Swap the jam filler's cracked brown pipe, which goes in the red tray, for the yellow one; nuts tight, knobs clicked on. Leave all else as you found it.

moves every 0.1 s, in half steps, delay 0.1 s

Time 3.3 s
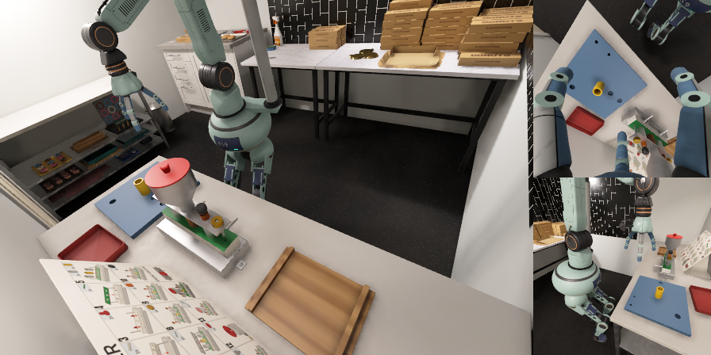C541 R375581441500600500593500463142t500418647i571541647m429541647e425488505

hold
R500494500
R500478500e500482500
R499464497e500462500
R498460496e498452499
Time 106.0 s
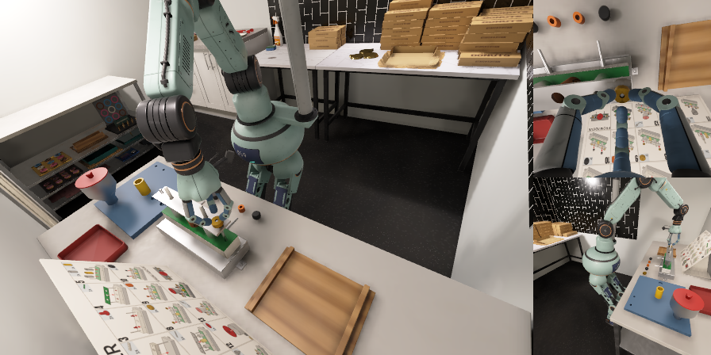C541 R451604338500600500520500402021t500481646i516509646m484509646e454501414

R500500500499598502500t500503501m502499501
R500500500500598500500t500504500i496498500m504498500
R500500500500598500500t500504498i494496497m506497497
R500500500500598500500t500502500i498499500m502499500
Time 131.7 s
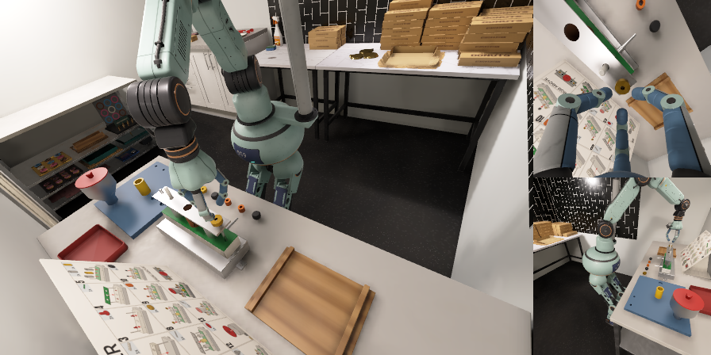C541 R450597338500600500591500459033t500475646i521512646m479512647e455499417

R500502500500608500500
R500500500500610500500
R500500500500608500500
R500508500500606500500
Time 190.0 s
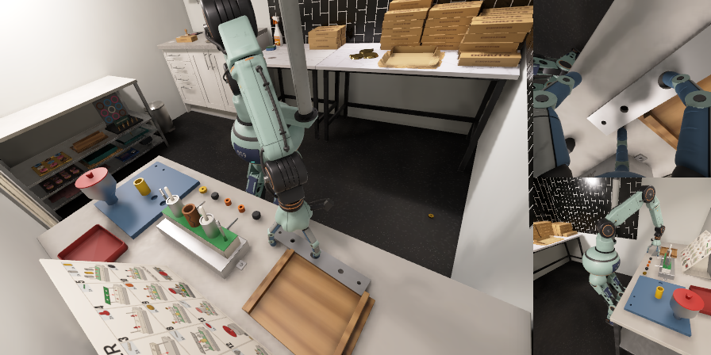C541 R497646346503600503459504409125t500430646i561535646m439535646e476519398

hold
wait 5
R501500503500504500500
R500498507500508500500
R501498510500514500500
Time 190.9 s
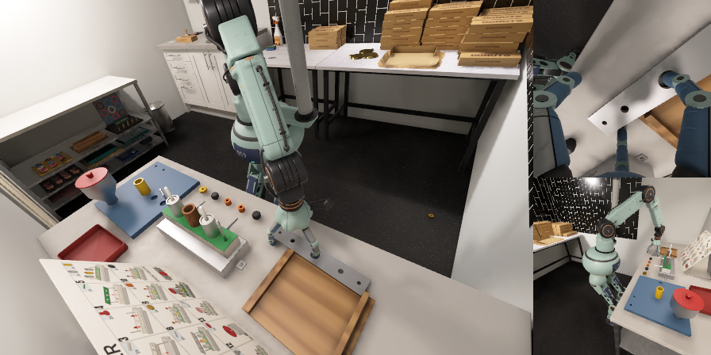C541 R497646346503600503457504410125t500430646i561535646m439535646e476519398

R500500512501516498500
R500500512501514498500
R500500512500514500500
R502500513500514500500
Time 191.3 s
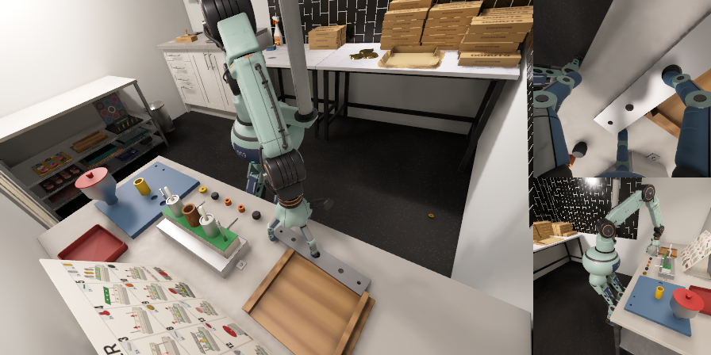C541 R497646349504600503448505415126t500430646i562535646m439537646e476518399

R503500511500512500500m500498501
R505500512502512501500i497501501m500497501
R506500510502512501500
R506500510500514500500i495501501
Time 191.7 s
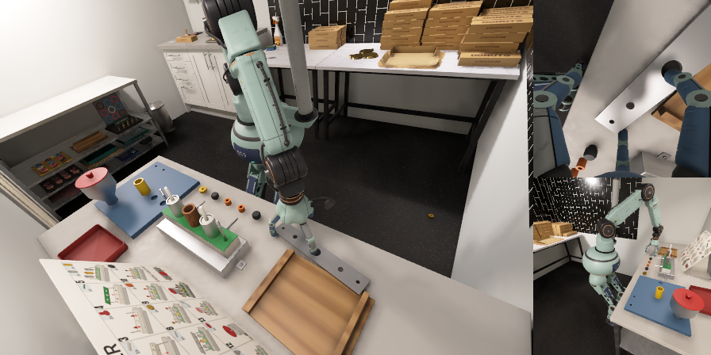C541 R499646351504600503441505420127t500430646i564534646m439537647e476516400

R506500510500514500500m500496500
R507500508500514500500i494503501m500495500
R509500508500514500500
R509500508500514500500m500494501
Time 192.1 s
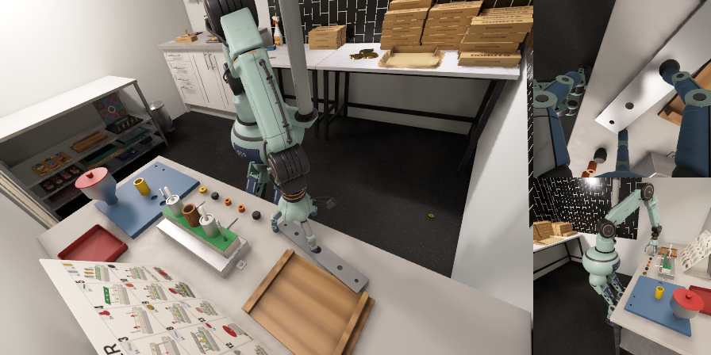C541 R500646353504600502434504425126t500430646i563532646m438538646e477516401

R508500507502512501500i494505501
R506500506502512501500i494506501m501493501
R508500507500514500500i494507500
R508500507500516500500m502492500
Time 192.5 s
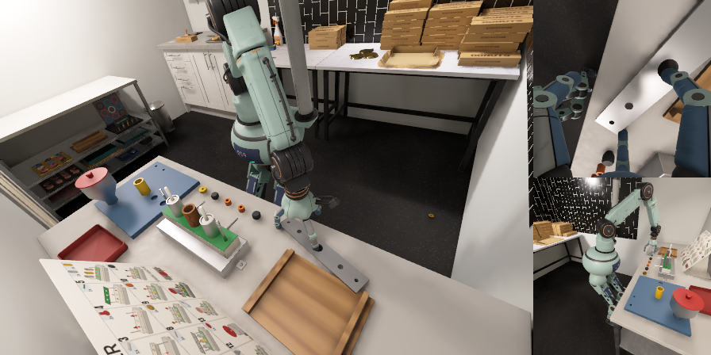C541 R502646354504600502430504429126t500430646i563530647m438538646e478515401

R509500505502516501500i494508500
R509500505502514501500i495510500m503491501
R509500505502514501500
R505500503502512501500i495511500
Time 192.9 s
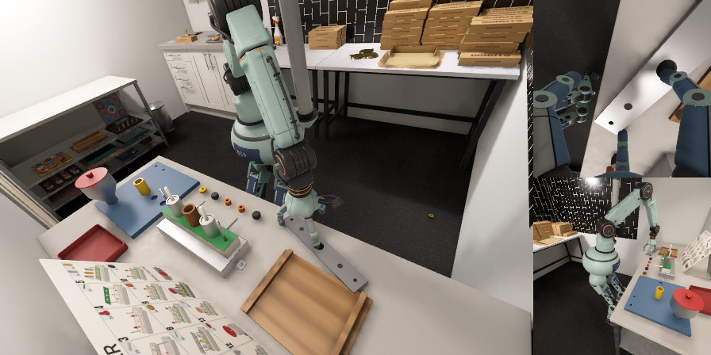C541 R505646355504600501425504434125t500430646i562530647m437537646e479515402

Ri496512499m504490501
R498500499i496513499
Ri496512499m505492502
Ri497511499m505494502
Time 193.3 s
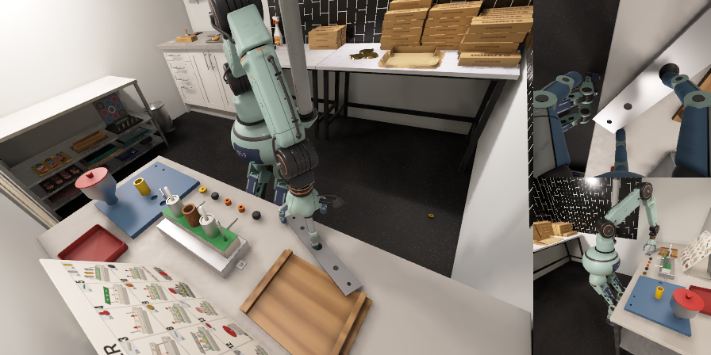C541 R505646356504600502423504437124t500430646i559535647m437533646e480515402

Ri498509499m506495502
R501500498500504500500
Ri499506499m506497501
R502500501500504500500
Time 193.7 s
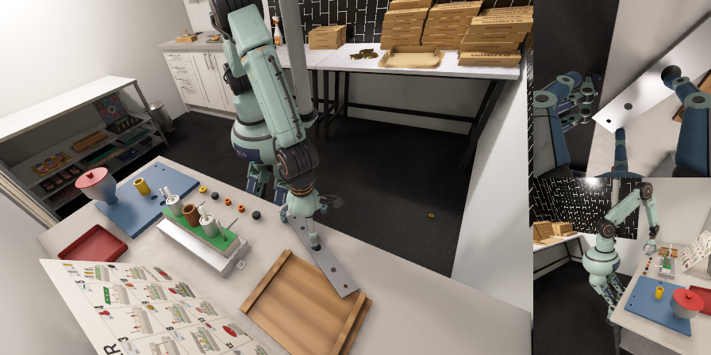C541 R505646356504600502422504437124t500430646i559538647m438532647e480515402

R505500503500508500500m506498501
R510500503500508500500i499504499m505499501
R510500503500508500500
R509500505500508500500m504498501
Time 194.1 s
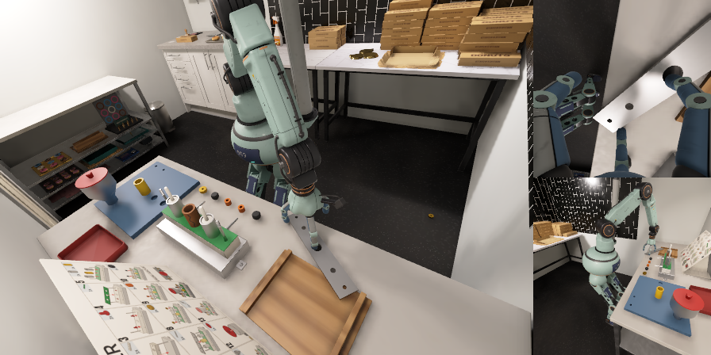C541 R507646356504600502420504440125t500430646i560540646m440534647e481515402

R510500506500508500500i499502500m503498501
R511500504498508499500i498501500m503498501
R511500504498508499500i498500501
R510500506500508500500i497499501m502498501
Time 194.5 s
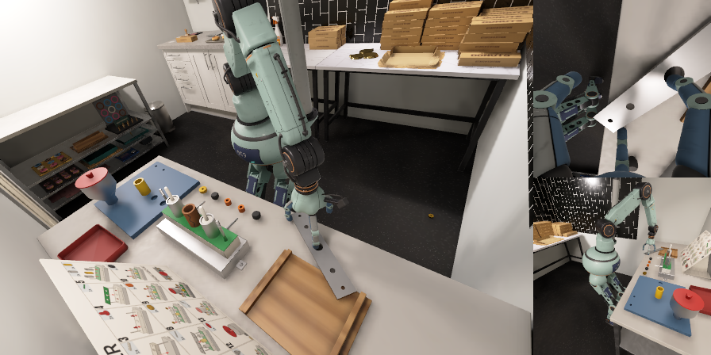C541 R509646357504600501418504444126t500430646i560542646m440534647e482514403

R510500506500508500500i497498501
R511500504501508498500i497497501
R511500504501506498500i497496501m501498500
R511500504500506500500i496495501
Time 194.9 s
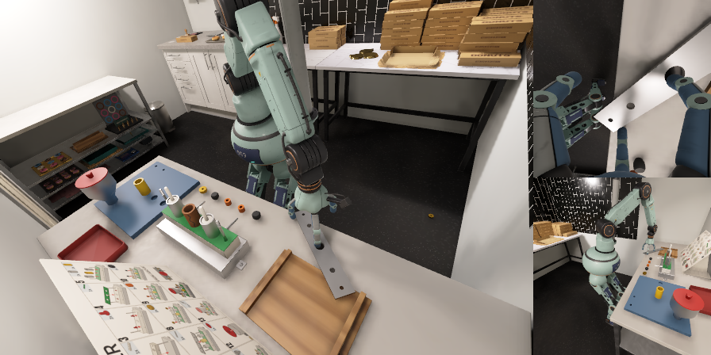C541 R511646358505600501414505449126t500430646i561541646m441535647e483514403

R511500504500508500500i497494502m500499500
R511500504500508500500i497494502
R511500504500506500500i498493502
R511500504500506500500i498494501
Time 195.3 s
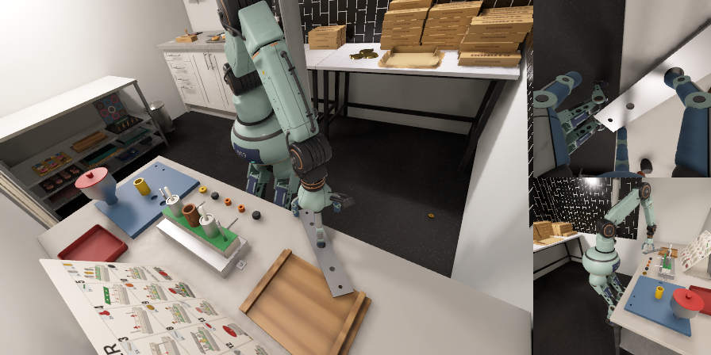C541 R514646359505600501412505453125t500430646i561537647m440535647e484514404

R511502504500506500500i497495501m500499500
R511502504500506500500i497496501
R511500504500506500500m500500499
R511500504500508500500
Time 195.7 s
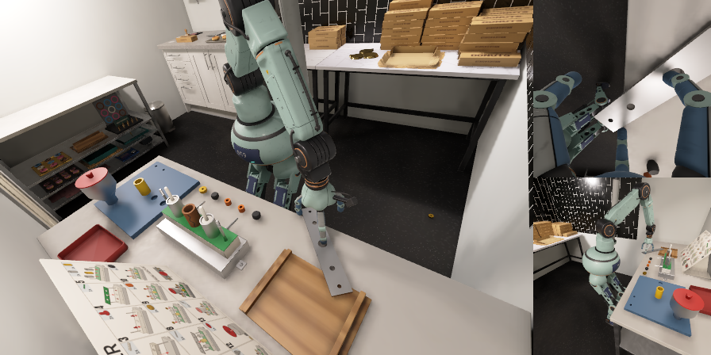C541 R516646360505600500410504457125t500430646i562535647m439535647e486514404

R512500503501508498500
R512502503501506498500i496497500m500499500
R512502503498506499500
R512502503498506499500
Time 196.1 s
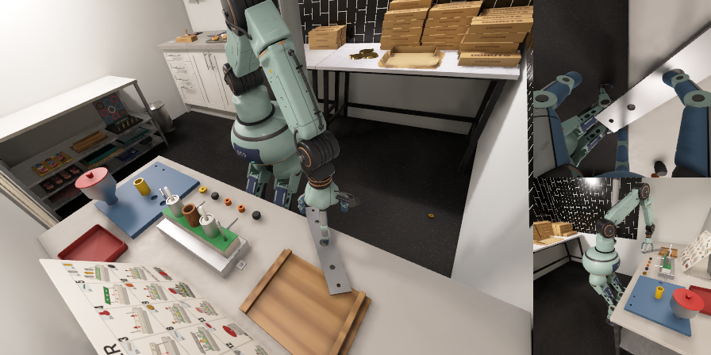C541 R518646360505600500407505463125t500430646i561535647m439536646e487514404

R511500504498506499500i497498501m500498501
R511502504498506499500
R512502503498506499500
R512502503498506499500
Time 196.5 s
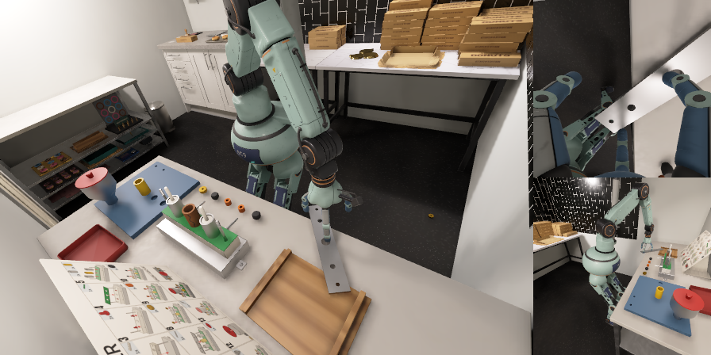C541 R521646361505600499406505467126t500430646i561535647m438536646e488514405

R512502503498506499500
R512502503498506499500m502497501
R512502503500508500500
R512502503500508500500m502496501
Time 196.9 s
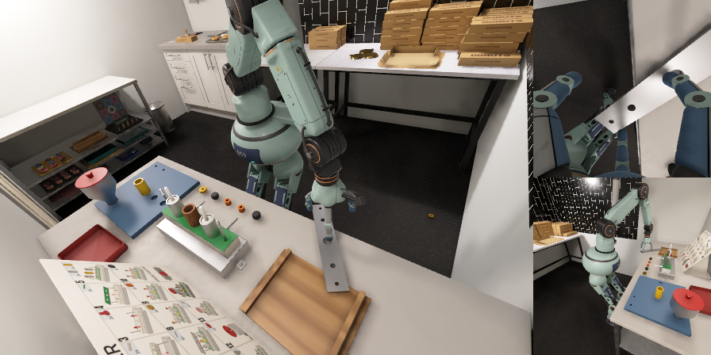C541 R523646361506600497404504471126t500430646i560535647m438536646e490514405

R513502501498506499500i498497500m502496501
R513502501498506499500
R513502501500506500500m503497501
R513502501501506498500
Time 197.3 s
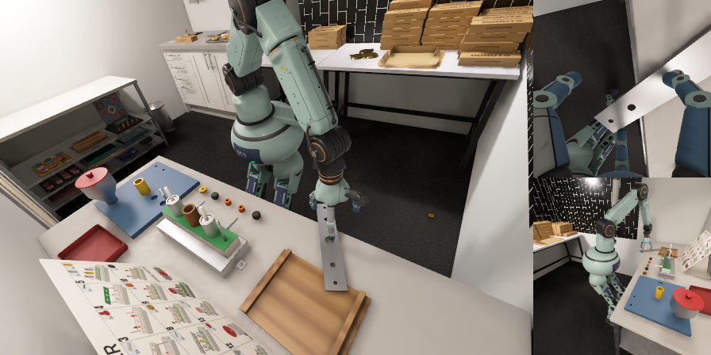C541 R526646361505600496403504477125t500430646i561535646m438535647e491515405

R511502502
R504502500498502499500i498497501
R503502499
hold
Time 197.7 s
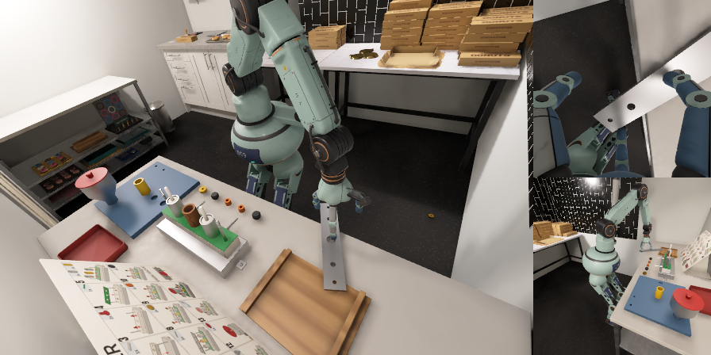C541 R527646361506600496402505479124t500430646i561535646m439534647e492515406

Rm501499500
Rm501500500
Ri498498501
Ri498498502m500501500
Rm499501500
Ri497498501
Rm499501500
R500502500
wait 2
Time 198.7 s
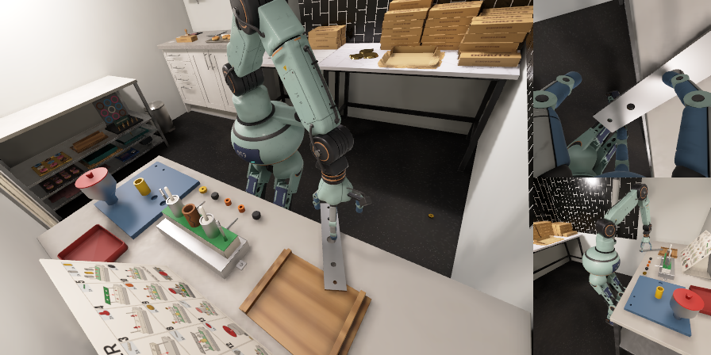C541 R527646361506600495402505479124t500430646i561535647m439535647e492515406

hold
Ri498499500
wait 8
Ri499499501
hold
hold
hold
hold
hold
Ri498499500
hold
hold
hold
hold
hold
hold
hold
Rm500500499
Ri499500500
Ri499500501
hold
Ri499499501
hold
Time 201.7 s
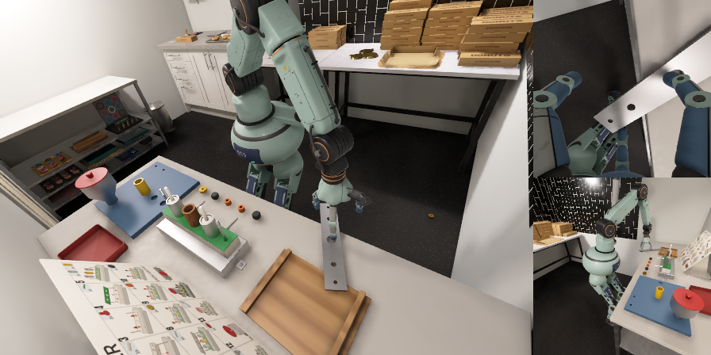C541 R527646361506600496402505479125t500430646i561535647m439535646e492515406

hold
hold
hold
hold
Ri499498500
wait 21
Ri498499500
hold
hold
hold
hold
hold
hold
Ri499499501
hold
hold
hold
hold
hold
hold
hold
hold
hold
hold
Ri498498500
hold
R500500500
R497494498
R495484497
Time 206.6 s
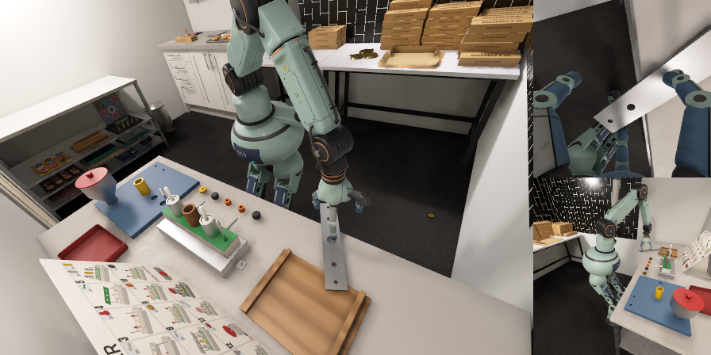C541 R527646361506600496402505479125t500430646i561535646m439535646e492515406

R495470497i500500501
R498460499i501501500
R499466502502492501500
R499480506502482501500t500505500i496498499m505497500
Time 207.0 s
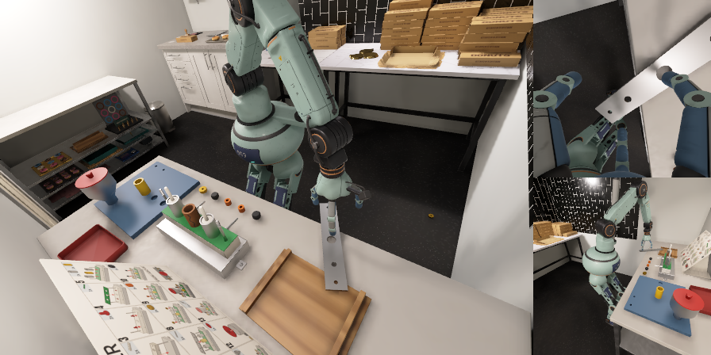C541 R526639361506600496402505479124t500430646i560534647m439535646e490511408

R499490506502476501500t500512501i490495500m512493501
R499498506502474501500t500512500i490494500
R500502504502474501500i489494500m511493500
R500502504502474501500t500504500i490494500m510494500
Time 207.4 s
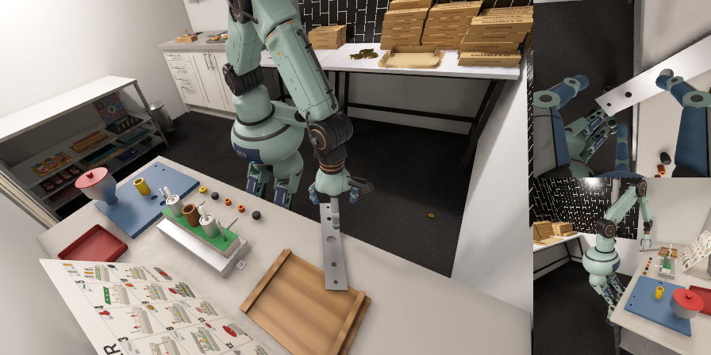C541 R526637362506600498408504461102t500441647i551530647m449529647e490510409

R497502505503472499500t500503500i489494500m510494500
R496504507503472499500t500505500i495497500m504498500
R499504506502472501500t500508500i496498500m504498500
R500504507502472501500t500509500i496498500m504498500
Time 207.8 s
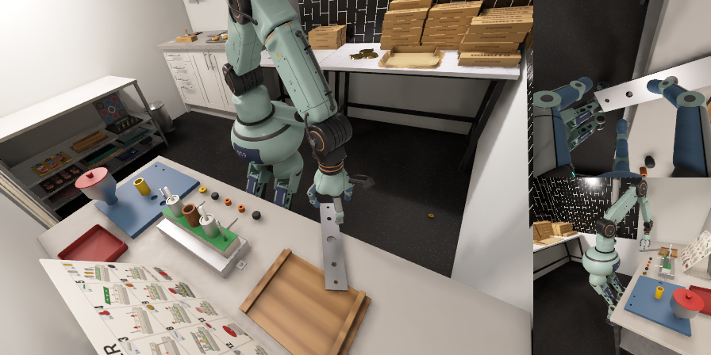C541 R525638363506600501418505443084t500446647i542524647m458524647e489510409

R499504506502472501500t500504500i499500500m501500500
R497506505502474501500t500502500i493496499m507496499
R499506506502474501500t500503500i499499500m501499500
R498504508502472501500t500504499i496497499m505497499
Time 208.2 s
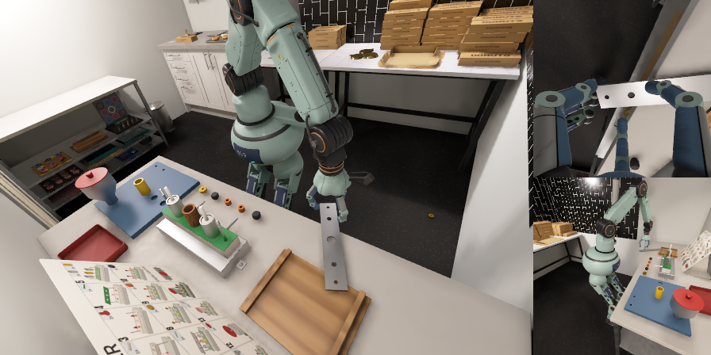C541 R525639365504600503431505427073t500452647i537522646m463522646e490511408

R498504508502472501500t500503500i501501500m499501500
R499504506502472501500
R499504506503474499500
R499504506503472499500
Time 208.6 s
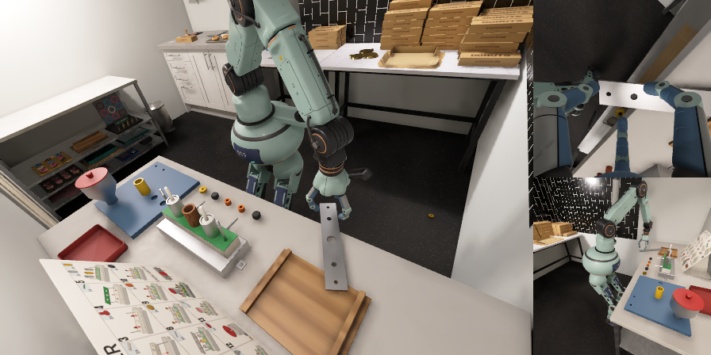C541 R525640366503600505448506415071t500456647i537522646m463522646e490511408

R499504506502472501500
R499504506502474501500
R499506506502474501500
R498506508502472501500
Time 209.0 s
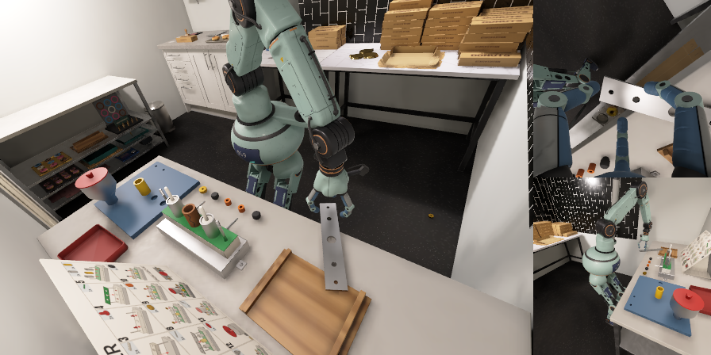C541 R524641368501600507467507406071t500456647i537522646m463522646e491512408

R499504506502474501500
R499504506500478500500
R500502504500486500500
hold
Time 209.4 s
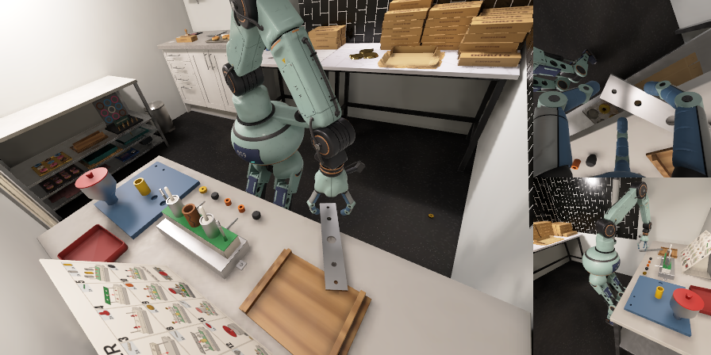C541 R524642369500600508483507402071t500456647i537522646m463522646e492512408

R500500500
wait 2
R498510503500496500500
R497520505502494501500
R498524503502496501500
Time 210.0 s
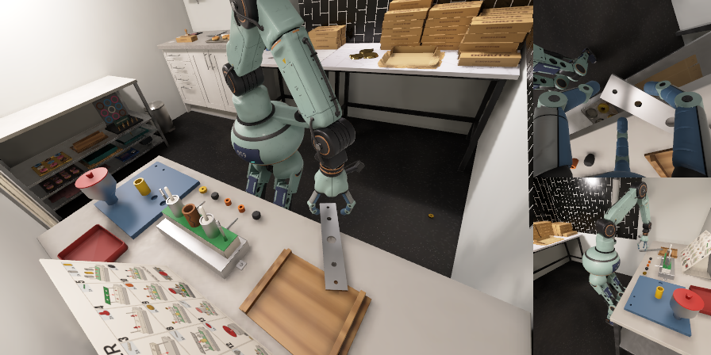C541 R524643370499600508486508401071t500456647i537522646m463522646e492513407

R499522502
R499520502
R500518500
R500512500
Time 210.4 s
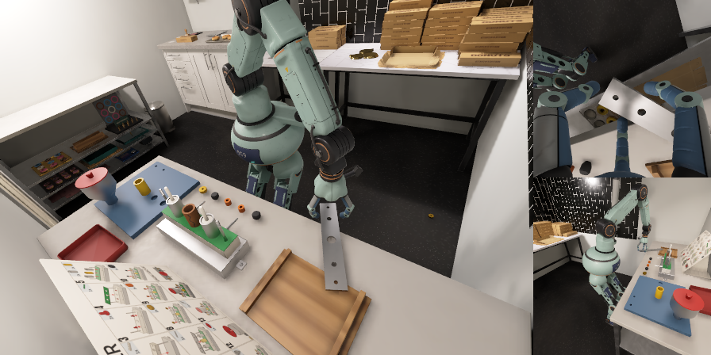C541 R524648370499600509488508401071t500456647i537522646m463522646e493516405

hold
R500500500
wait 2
Rt500512500i490494500m510494500
hold
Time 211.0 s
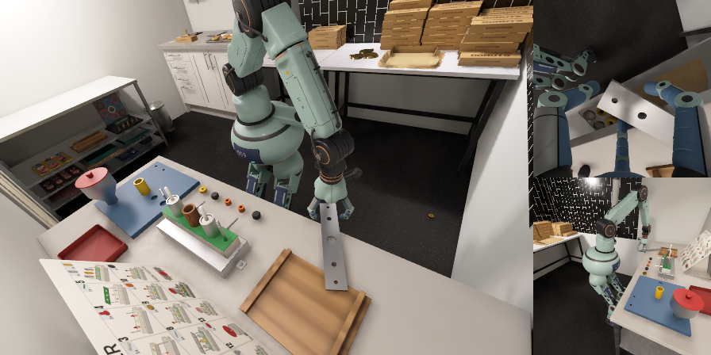C541 R524649370499600509488508401071t500456647i537522646m463522646e493517405

Rt500508500i494496500m506496500
Rt500503498i495497498m506496498
Rt500512495i483490493m519489492
Rt500522491i471484486m530483485
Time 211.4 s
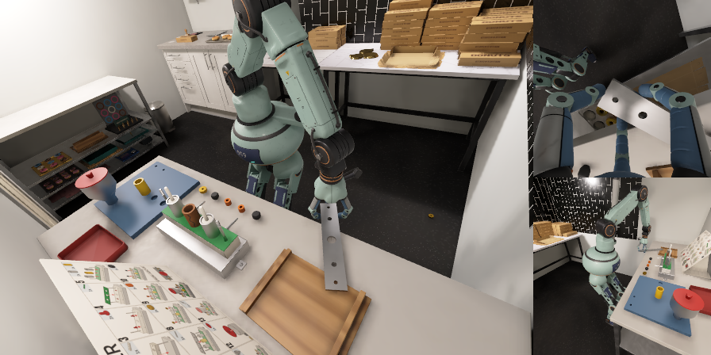C541 R524649370499600509488508401055t500465646i530517646m468518646e493517405

Rt500523491i470484485m531483484
Rt500525490i470485484m531484484
Rt500513496i486492495m514493495
Rt500502502i497500503m504500503
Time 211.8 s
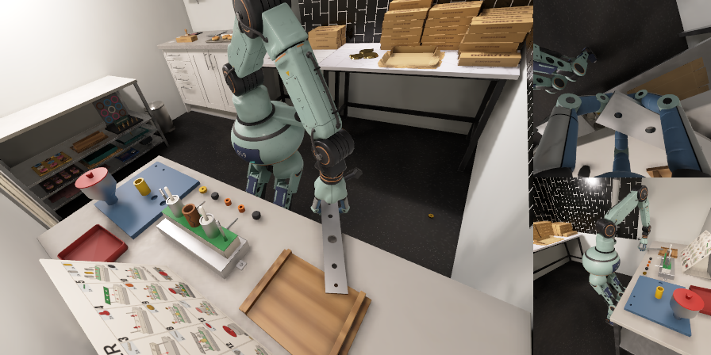C541 R524649370499600509488508401004t500487638i508504635m492503635e494517405

Rt500492506i506505507m494506507
Rt500487506i510508506m490508506
Rt500483505i520513507m480514507
Ri520513506m480513506
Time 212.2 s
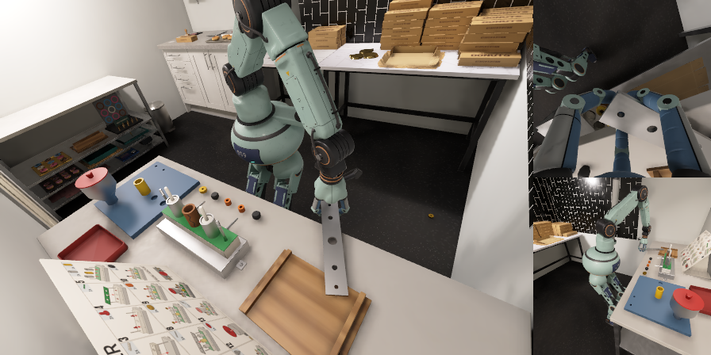C541 R524649370499600509488508401021t500480644i516508643m484508643e494517405

Ri516511504m484511504
Rt500496501i509507501m491506501
Ri501501500m499501500
Ri495497499m505497499
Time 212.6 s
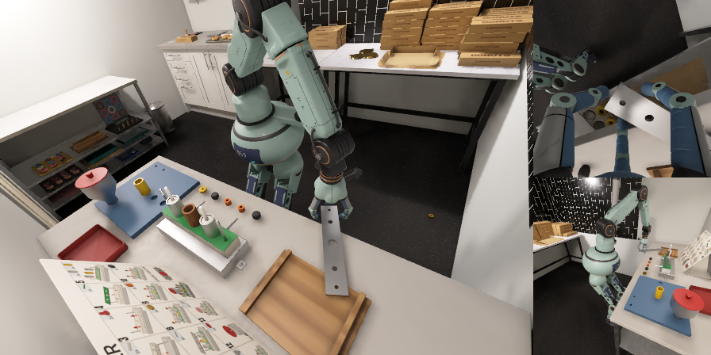C541 R524649370499600509488508401056t500470646i534520648m466520648e493517405

Ri493495499m507495499
Ri494496499m506496499
Ri495497499m505497499
Ri495497499m505497499
Ri494497498m506497498
Ri493497498m507497498
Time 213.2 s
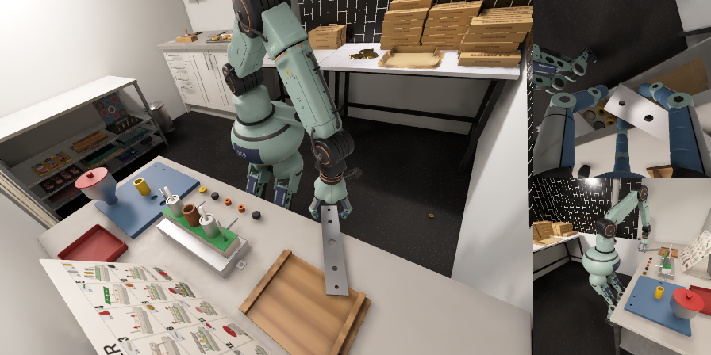C541 R524649370499600509488508401052t500469647i530517648m469517647e493517405

R500502500i493497498m507497498
R500506500i492497498m508497498
R500506500i492497498m508497498
Rm508497498
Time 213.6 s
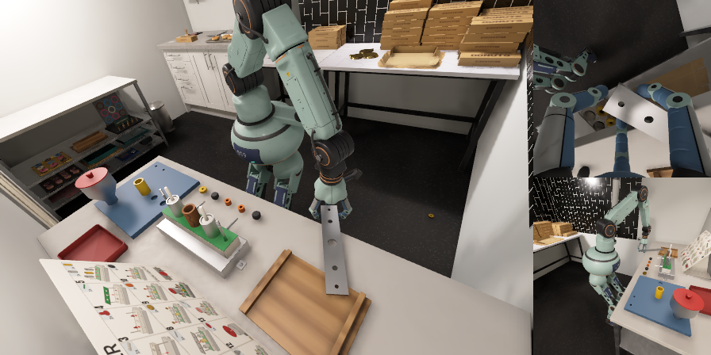C541 R524650370499600509488508401048t500469647i528515647m472515647e494517404

R500500500
Rm506498499
R500500500i494499499
R500502500
R500506500m505499499
R500510500t500504500i497499499m503500499
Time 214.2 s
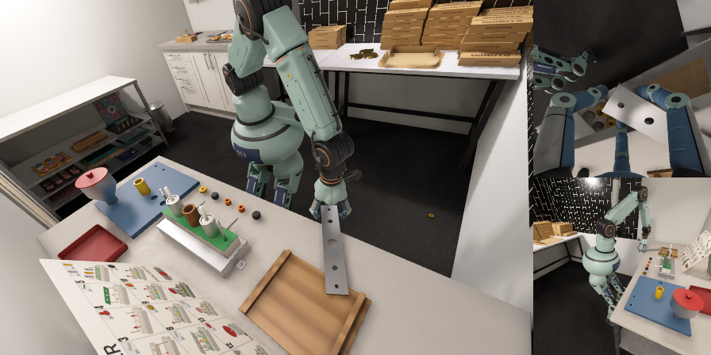C541 R524651370499600509488508401044t500469647i526515646m474514646e494518404

Rt500503499i496498499m504498499
Rt500503499i498498499
Rt500503499i497498499m503498499
hold
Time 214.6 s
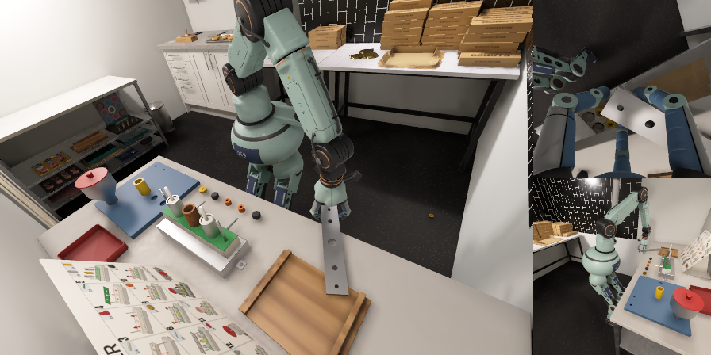C541 R524652370499600508488508401036t500473646i522513645m478513645e494519403

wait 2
Rm502498500
hold
Ri498498500
Rt500501500m503499499
Rt500499501i502501501m498502501
Ri503502501m497502501
Ri503502501m497502501
R500500500i501501501
Rm500501500
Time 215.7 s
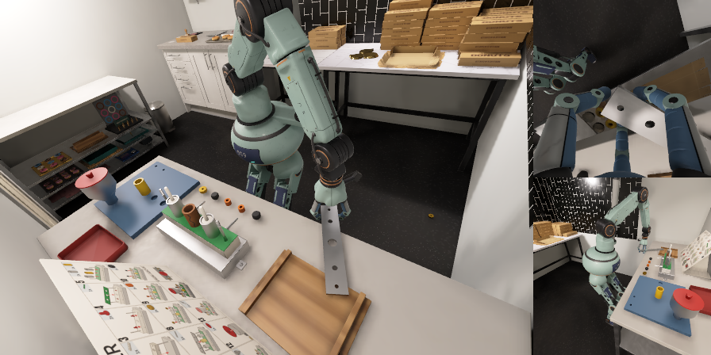C541 R524652370499600509488508401039t500473646i524514647m476514647e494519403

Ri499500500m501500500
hold
R500496500
R500490500
R500488500
R500486500
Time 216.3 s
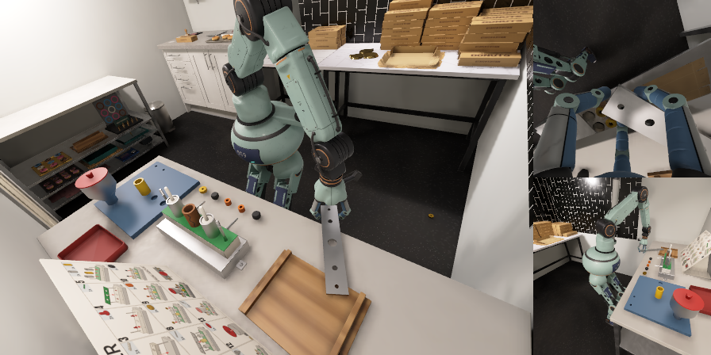C541 R524651370499600509488508401039t500473646i524514647m476514647e494518404

R500486500
R501486498i499499499
Rm501499499
R500496500
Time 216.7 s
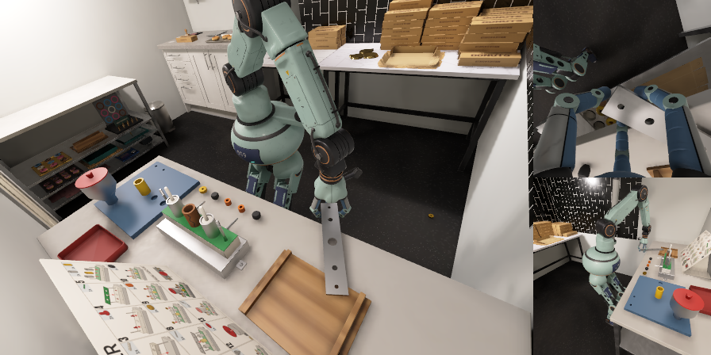C541 R524649370499600509488508401039t500473646i524514647m476514647e493516405

hold
Rm502499499
Ri498499499
Ri497499499
hold
Rm503499499
R500496500
R500492500
R500490500503500499500
R498486499507498500500i497499499
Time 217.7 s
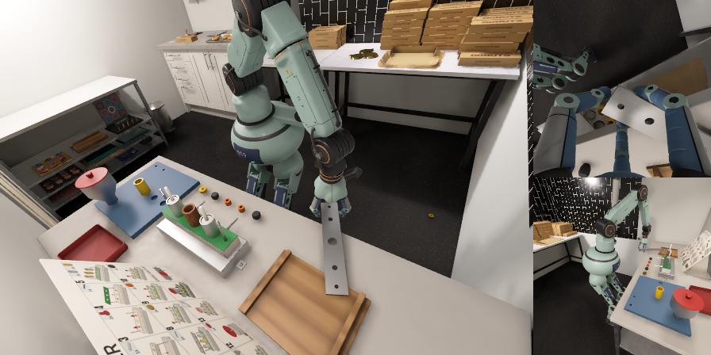C541 R524648370499600509488508401039t500473646i524514647m476513646e493516405

R497482498507498500500
R491480499507496500500i496499500m503500500
R486478501507494500500
R479480500507492500500
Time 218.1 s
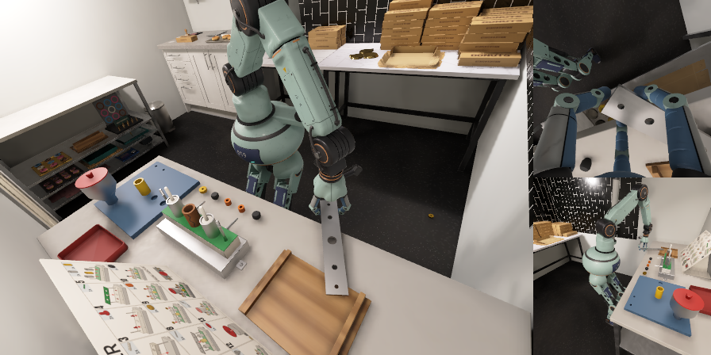C541 R523645370499599514490514401039t500473646i524514647m476513647e492515405

R473484498507488500500m504499499
R466488499505484499500
R462490499503482499500i496498498
R459494499502482501500
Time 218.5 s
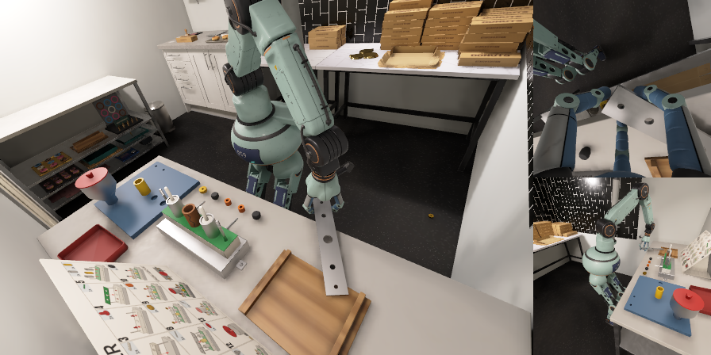C541 R517642370498598519499519402039t500473646i524514647m476514647e488514405

R455496497500480500500m505499498
R452498495500478500500
R451498493499478502500
R452498491499478502500
